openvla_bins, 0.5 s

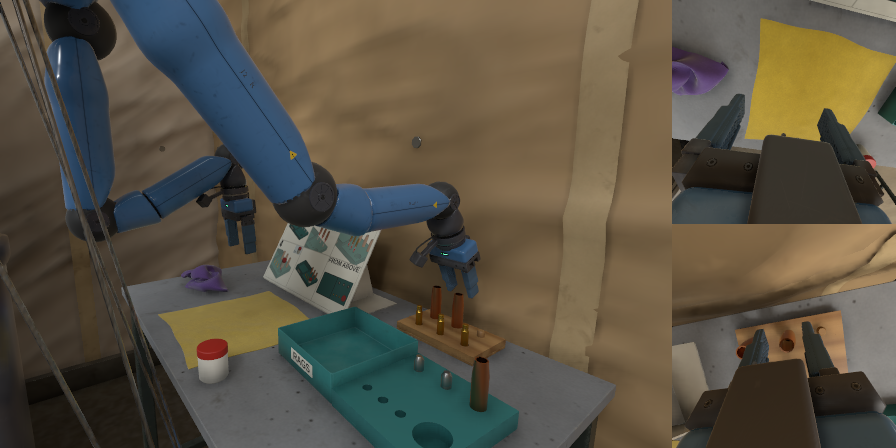R 283 142 839, 34 85 41, 60 14 -79, 44. L -247 54 974, 6 97 23, 61 14 -78, 94. Base. Camera 399, 0 -98 -18

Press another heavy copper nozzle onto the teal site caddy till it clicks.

128 169 135 128 128 128 120 128 128 128 128 128 128 255 128 128 128
